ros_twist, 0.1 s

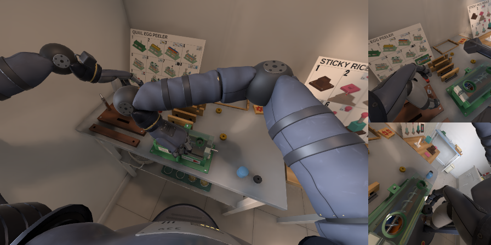R 341 58 119, -1 0 -100, -21 -98 0, 33, tips 15 23 125, 24 71 125, 6 71 125, -10 40 66, -21 39 59. L 484 229 194, -17 -39 -91, -91 42 0, 64, tips 15 -7 124, 24 -86 125, 7 -86 126, -10 -40 66, -22 -39 59. Base. Head 6 52. Camera 125 9 542, 61 7 -79, 11 -99 0

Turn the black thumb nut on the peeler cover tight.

right_twist: {linear: {x: -0.002, y: -0.003, z: -0.004}, angular: {x: -0.03, y: -0.02, z: 0.23}}
right_gripper: {position: 0.022}
right_thumb: {thumb_x: 0.000, thumb_y: 0.000, thumb_z: 0.000}
right_index: {index_x: 0.000, index_y: -0.009, index_z: 0.000}
right_middle: {middle_x: 0.000, middle_y: 0.000, middle_z: 0.000}
right_ring: {ring_x: 0.000, ring_y: 0.000, ring_z: 0.000}
right_little: {little_x: 0.000, little_y: 0.000, little_z: 0.000}
left_twist: {linear: {x: 0.000, y: 0.000, z: 0.000}, angular: {x: 0.00, y: 0.00, z: 0.00}}
left_gripper: {position: 0.065}
left_thumb: {thumb_x: 0.000, thumb_y: 0.000, thumb_z: 0.000}
left_index: {index_x: 0.000, index_y: 0.000, index_z: 0.000}
left_middle: {middle_x: 0.000, middle_y: 0.000, middle_z: 0.000}
left_ring: {ring_x: 0.000, ring_y: 0.000, ring_z: 0.000}
left_little: {little_x: 0.000, little_y: 0.000, little_z: 0.000}
cmd_vel: {linear: {x: 0.000, y: 0.000}, angular: {z: 0.00}}
head: {pan: 0.00, tilt: 0.00}
